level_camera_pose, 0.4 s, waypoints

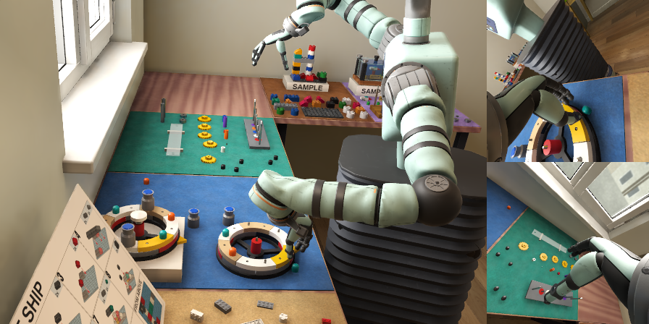R 112 372 1479, 0 100 0, -96 0 26, 81, tips 13 -10 103, 18 89 104, 3 90 105. L 165 626 886, 0 100 1, -65 1 -76, 26, tips 13 -20 104, 18 -58 105, 4 -59 106. Base. Camera 1428, 3 43 90, 100 -8 0
R528593620500600500404500526081t500500500i500500500m500500500 L541657472500600501435501424026t500500500i500500500m500500500 B500500500

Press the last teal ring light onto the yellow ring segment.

R528593620500600500404500527081 L542658470500600501435500424026
